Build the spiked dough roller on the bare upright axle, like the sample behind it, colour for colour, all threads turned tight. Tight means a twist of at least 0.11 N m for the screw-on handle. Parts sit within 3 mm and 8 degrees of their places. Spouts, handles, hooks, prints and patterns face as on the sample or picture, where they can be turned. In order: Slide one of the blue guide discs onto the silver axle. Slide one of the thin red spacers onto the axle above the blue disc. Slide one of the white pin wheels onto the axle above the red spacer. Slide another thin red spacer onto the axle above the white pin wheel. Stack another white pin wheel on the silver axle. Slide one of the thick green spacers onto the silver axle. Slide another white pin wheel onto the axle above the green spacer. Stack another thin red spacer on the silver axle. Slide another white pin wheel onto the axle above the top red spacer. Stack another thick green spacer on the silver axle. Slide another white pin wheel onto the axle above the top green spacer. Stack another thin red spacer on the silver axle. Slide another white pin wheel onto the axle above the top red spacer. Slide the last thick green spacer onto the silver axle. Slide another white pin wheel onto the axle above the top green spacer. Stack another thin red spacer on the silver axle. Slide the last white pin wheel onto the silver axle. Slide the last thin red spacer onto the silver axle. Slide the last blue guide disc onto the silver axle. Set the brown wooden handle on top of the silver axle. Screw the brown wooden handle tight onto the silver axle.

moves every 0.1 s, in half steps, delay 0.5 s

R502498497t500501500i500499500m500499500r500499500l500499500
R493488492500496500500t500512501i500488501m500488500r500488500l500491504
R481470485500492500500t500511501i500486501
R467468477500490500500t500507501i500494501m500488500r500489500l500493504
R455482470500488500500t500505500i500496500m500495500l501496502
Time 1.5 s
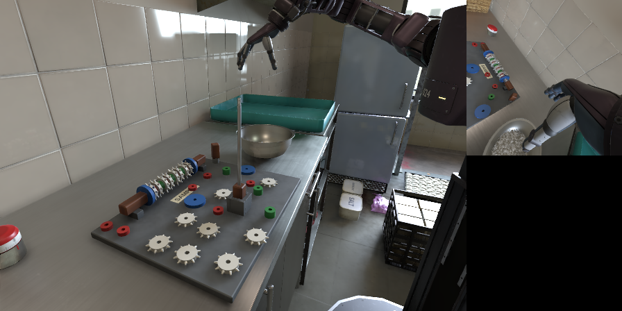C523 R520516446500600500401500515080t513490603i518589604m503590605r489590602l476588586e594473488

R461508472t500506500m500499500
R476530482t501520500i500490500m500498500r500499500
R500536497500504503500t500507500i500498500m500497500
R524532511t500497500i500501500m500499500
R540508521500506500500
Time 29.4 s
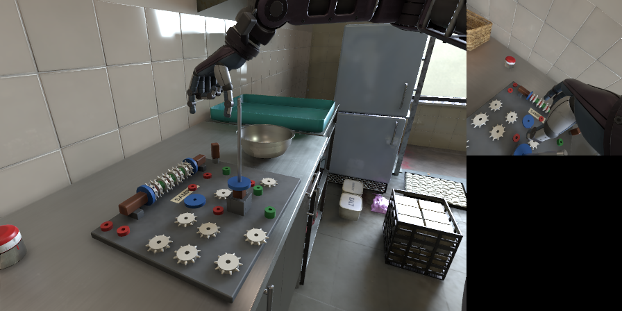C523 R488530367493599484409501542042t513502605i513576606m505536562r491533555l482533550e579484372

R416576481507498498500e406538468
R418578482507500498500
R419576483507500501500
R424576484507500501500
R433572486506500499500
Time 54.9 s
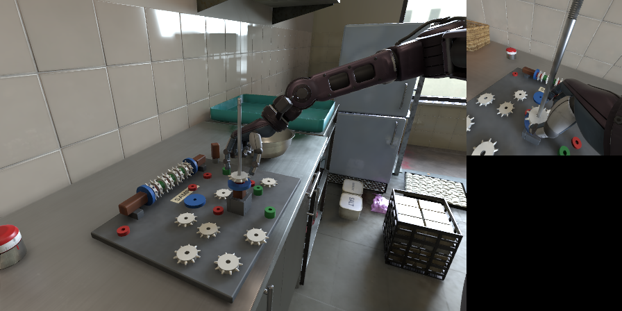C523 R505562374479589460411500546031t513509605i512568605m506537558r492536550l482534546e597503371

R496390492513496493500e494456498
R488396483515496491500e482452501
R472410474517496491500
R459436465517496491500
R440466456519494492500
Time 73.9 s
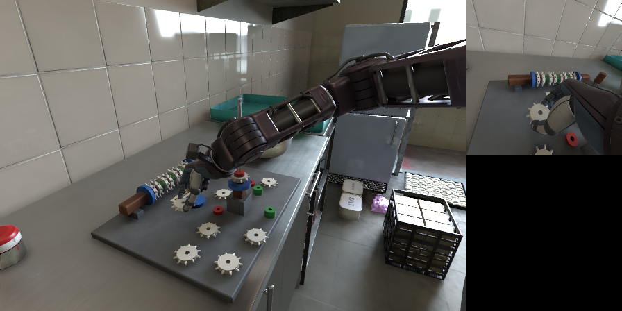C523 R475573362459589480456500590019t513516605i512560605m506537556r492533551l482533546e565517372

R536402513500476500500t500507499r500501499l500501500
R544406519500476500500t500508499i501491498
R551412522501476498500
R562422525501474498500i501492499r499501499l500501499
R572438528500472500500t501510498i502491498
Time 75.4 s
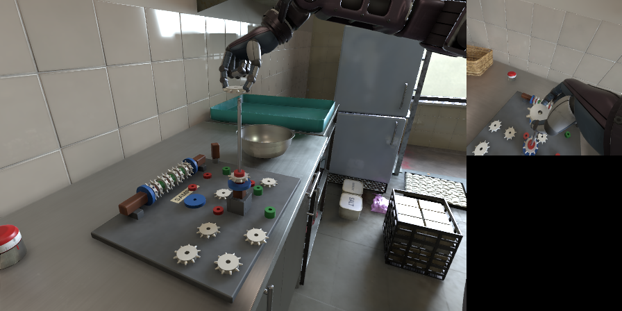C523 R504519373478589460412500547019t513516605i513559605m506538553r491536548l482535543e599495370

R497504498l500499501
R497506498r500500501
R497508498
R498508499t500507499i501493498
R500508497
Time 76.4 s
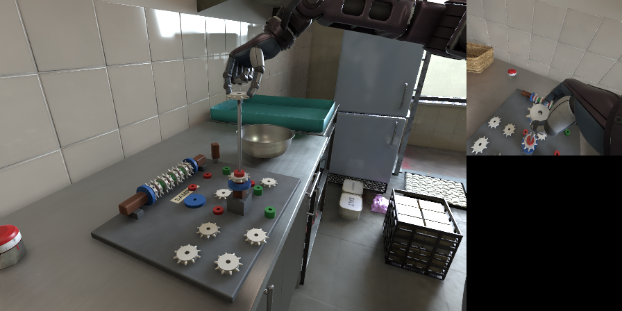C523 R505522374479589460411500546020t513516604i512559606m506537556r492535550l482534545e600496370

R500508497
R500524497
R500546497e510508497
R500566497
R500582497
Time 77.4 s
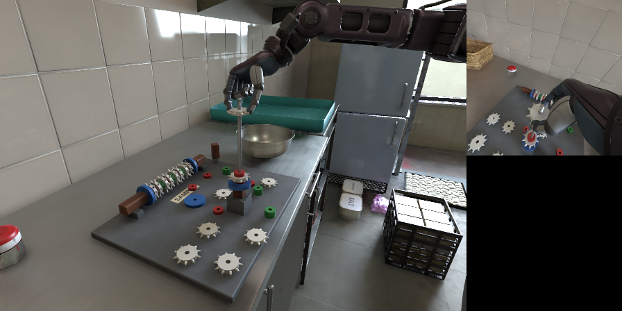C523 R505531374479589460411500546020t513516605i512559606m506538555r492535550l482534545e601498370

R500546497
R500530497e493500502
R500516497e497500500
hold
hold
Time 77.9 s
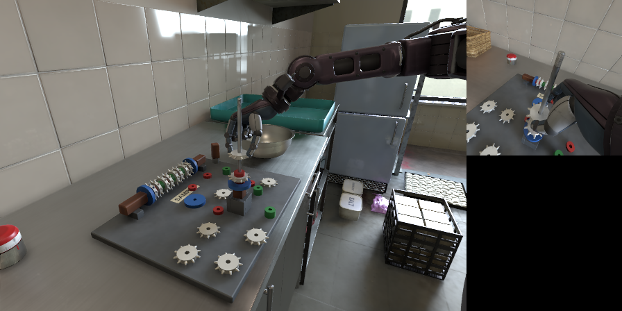C523 R505554374479589460411500546020t513516605i512559606m506538555r492535550l482534545e600505370

hold
Rt500506499i501494499
R498496499t500502500i500498500
R498492499t500499500i500501500
R500488497t500497500i500503500
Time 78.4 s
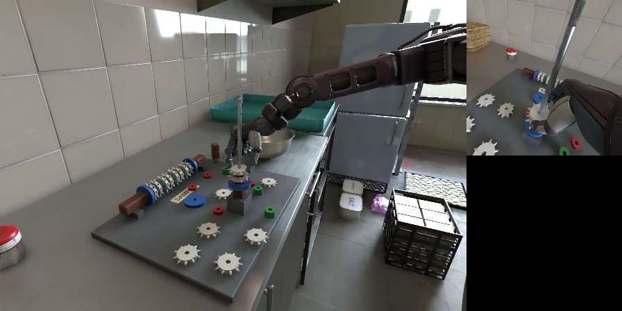C523 R505562374479589460411500546020t513516605i512559606m506538555r492535550l482534545e599507370

R500484497t500495500i500505500
R500480500t500492500i500510500m500499503r500500502l500499502
R511484516t500496500i500507500m500499504r500500503l500499503
R524494531500502500500m500500505r500500503l500500503
R537514547t500501500m500500504r500500503l500500502
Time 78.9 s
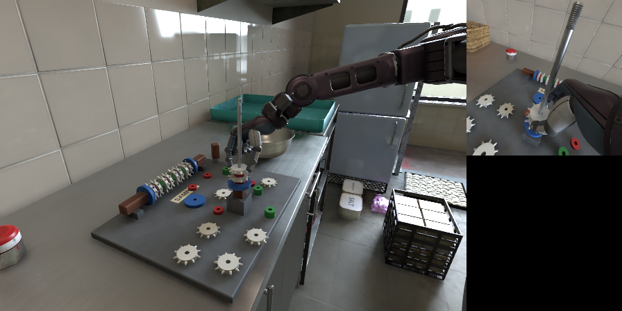C523 R505561374479589460411500546022t513515605i512561606m506538555r492535550l482534545e599506370

R547534554500502500500
R549552551l500500501
R547564541i500499500m500500501r500500501
R535566530500498500500l501500501
R524562518r500499501
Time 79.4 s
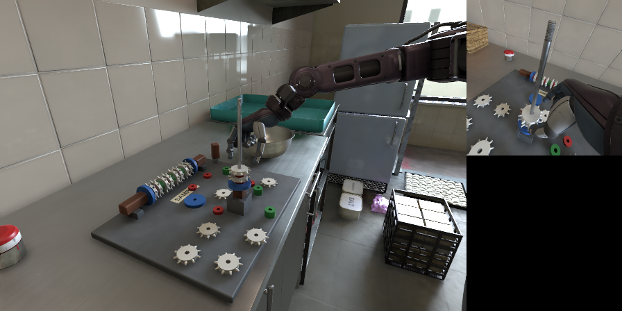C523 R508558379479589460412500547032t513509605i512569606m506537560r492535552l481534547e601506370

R510548510
R503534502503498500500
R498516499l500499501
hold
hold
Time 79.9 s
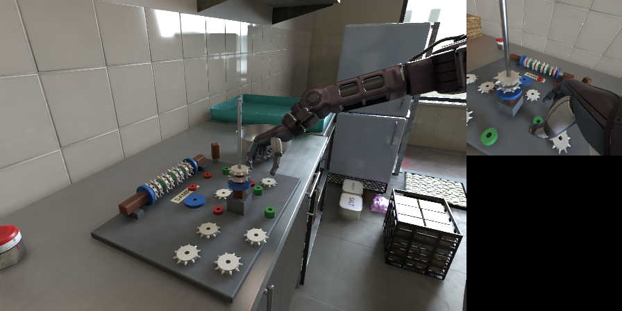C523 R519572390479589459411500546030t513510605i512569606m506537562r492535554l482534549e604510368

hold
R492508497t500505500i500495500
R488520496e482506507
R485526496
R488524499t500504500i500496500
R492520497t500501500
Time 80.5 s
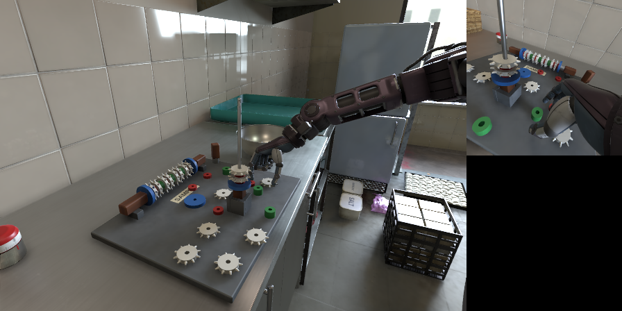C523 R520579391479589460411500545030t513510605i512569606m506537562r492534555l482533550e603514368

R497514498t500505499i501492499m500500499l500500499
Rt499502500i500499500m499500500l501500500
Rt500502500
Rm500500501l500500501
hold
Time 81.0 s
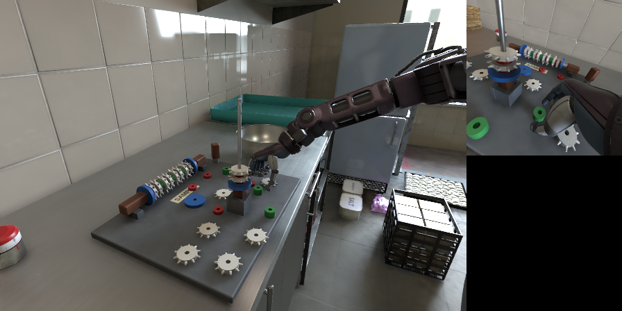C523 R518584391479589460411500545023t513514605i512564606m506537562r492534555l482533550e599516369

Rt500505500i500493500
hold
Rt500505500
Rt500505500i500497499
Rt500506499i501492498m500500499l501500499
Rt501512496i502485495m500500497r500500498l501500498
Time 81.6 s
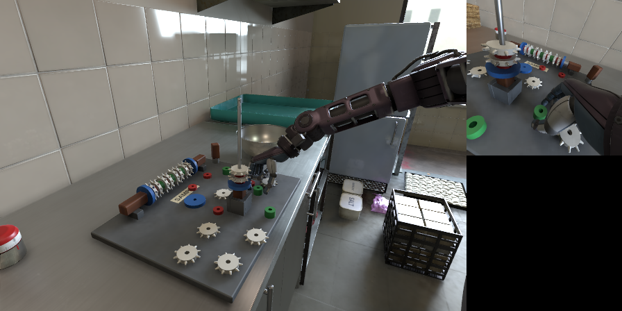C523 R517586391479589460411500546018t513518605i513561606m505537562r492534555l482533550e599517369

R500496497t501517494i503481493
R500482497t501516495i503483494m500500497r500500497l501500498
R500464497t501518495i503482494m500500497l501500498
R501436496r500500498
R501414496t502518494m500500497r500500498l500500498
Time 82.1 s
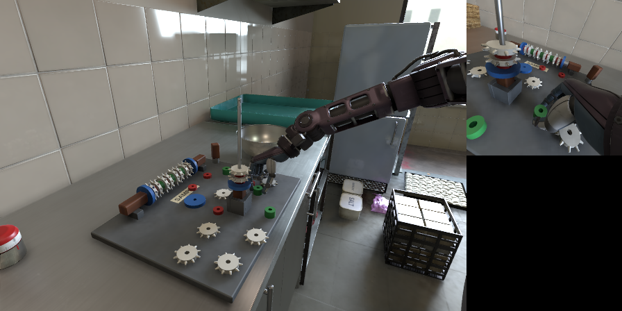C523 R517586391479589460411500546011t513522605i513555606m505537562r492534555l482533550e599517369

R496402492
R491400485t502515496i503485495m500500497r500500498l500500498
R486400482t501513496i502486495r500500498
R485402481t501512497i502487496m500500498r500500498l500501498e507468501
R483398479t501511497i501488496m500501498r500501498
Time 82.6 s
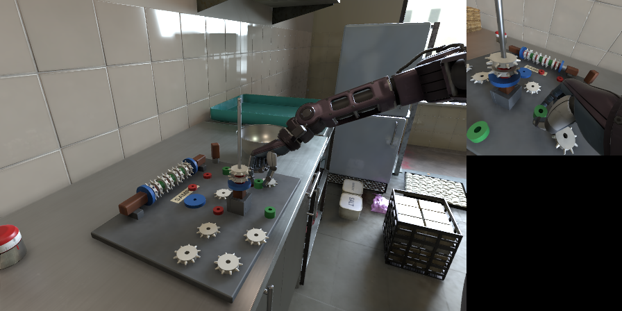C523 R517578391479589460411500546009t512523604i513553605m506537558r492534552l483533547e601513369

R481394475i502489496
R480392474i502489497l500501499
R478392473r500501499
R478406473498500499500t501514496i502486496
R480420474l500501499
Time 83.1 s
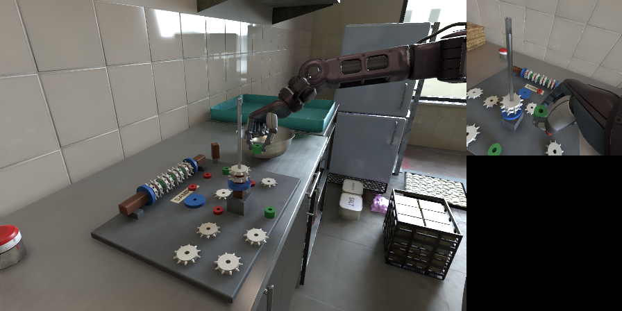C523 R515553388479589460411500546010t513522604i513553605m506537554r492533549l482533545e605505368

R481446475i502487496r499501499
R484466478t502512497i502488496e492482501
R491486485t502511497i502489496
Rt501510498i501489497
R500500497
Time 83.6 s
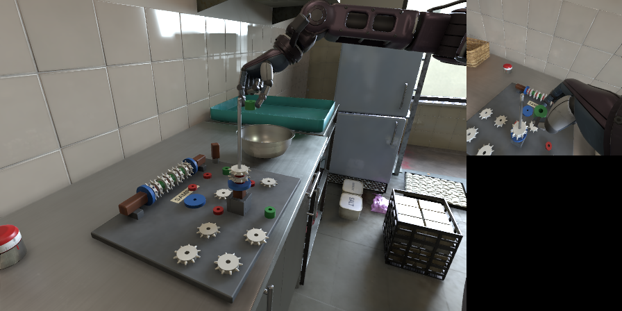C523 R510526382479589460411500546010t513522604i513553606m506538553r492535547l482534543e603498369

Rt501514496i502486495
Ri502487496
R496500492t501511497i502489496
R494500488i502490497
R493500487
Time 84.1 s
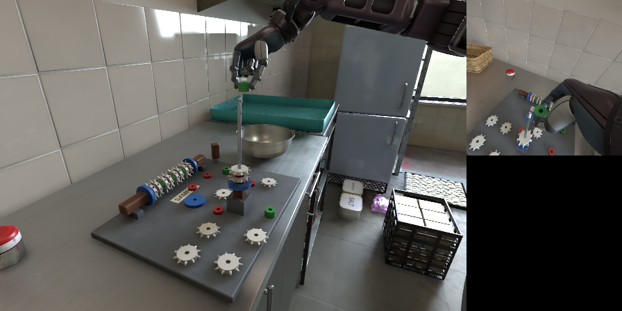C523 R507518378480589460411500546010t513522604i513553605m506538553r491536547l482535542e601494369

R494500488t501513496i502488496
R494500488t501515496i502486496
R494502488i502486495
R493502487t501516496i502485495
R493504487t501514496
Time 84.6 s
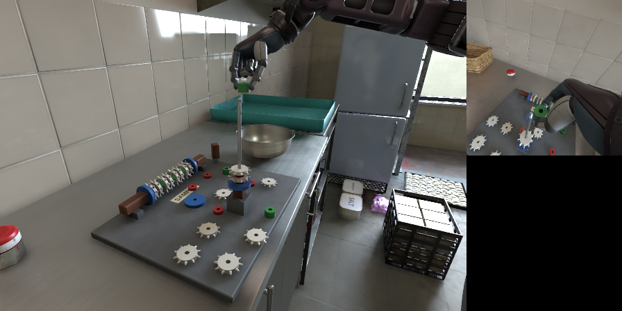C523 R507519377480589460411500546011t513522604i513553605m506538553r491536547l482535542e600494370

R495506491i502486495
R498508496t501513497i502487496
R500510497
R500510497t501512497
R500506497i501488496
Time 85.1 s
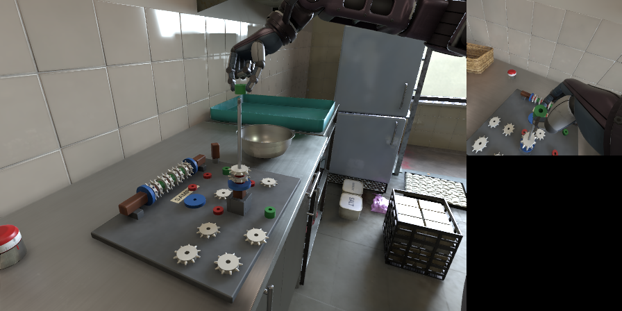C523 R505519375479589460411500546010t513523604i513553606m506538553r491536547l482535542e600494370

Ri501489497
Rt501511497
hold
R500502497t501510498i502490497
R500520497t501509498
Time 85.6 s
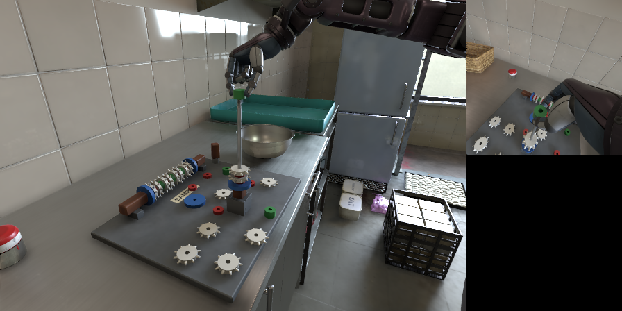C523 R505521374480589460411500546010t513522605i513553606m506538553r491536547l482535542e600495370

R500544497i501491497
R498572499t501509498r500500501l500500501
R498592499i501491497
R500604497t501512497i502488497
R500602497t501514496i502486496r500501500
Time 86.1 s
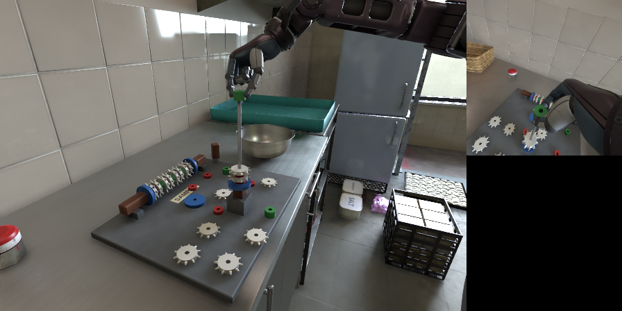C523 R505522374480589460411500546010t513523604i513554606m506538553r491536547l482535542e600495370

R500590497t501515495i502485495e499520502
R500574497t501514496i502486495e497516500
R500550497t500512497i502488496e496508502
R500532497t501511497l501500499e497508500
R498512499
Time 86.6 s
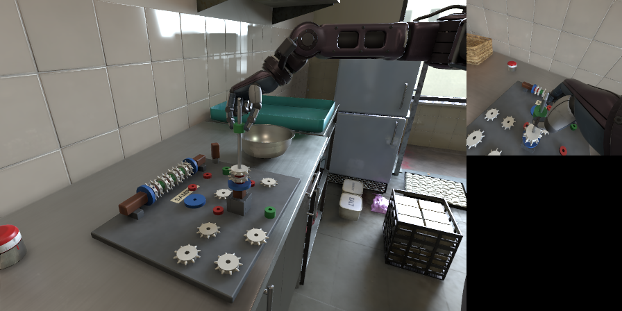C523 R505541374480589459411501546011t513522605i513553605m506538553r491536547l481535543e601501370

R500504497t501513497
hold
hold
R500496497t501510497i502490497
R498494499t500503499i500497499
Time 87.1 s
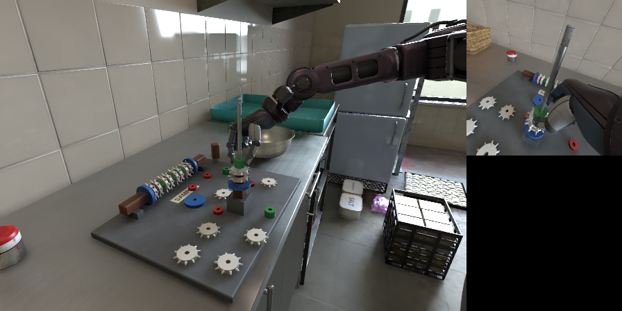C523 R505558374480589460411500546010t513522604i513553605m506538553r491536547l481535543e599505370

R500488500t500499500i500501500
R504484501500502500500t500497500i500503500
R520482510503504500500t500495500i500505500
R540482521507506498500t500487500i500515500m500499504r500498503l500499503
R563490513511508496500t500491500i500512500m500500505r500499503l500499502
R575502495513508493500i500508500m500500505r500499504l501498505
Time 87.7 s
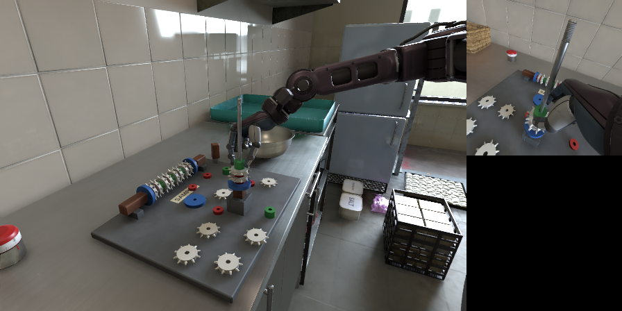C523 R505558374480589460411500546011t513522604i513554605m506538553r491536547l482535542e599505370

R570522465516498489500m500500505l500499502
R555538442519488489500m500499504r500498503l501498503
R527548422517480491500m500499504r500498503l500499502
R499550413516476492500r500499503
R465544415516478492500l500500501
